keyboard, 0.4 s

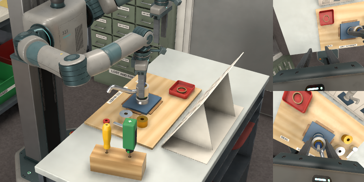R 39 1074 1630, 2 100 0, -13 0 -99, 53. L 119 940 1873, 0 100 0, -49 0 -87, 58. Camera 1150, 1 55 83, 100 -1 0

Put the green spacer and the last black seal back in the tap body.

R> f7 x10
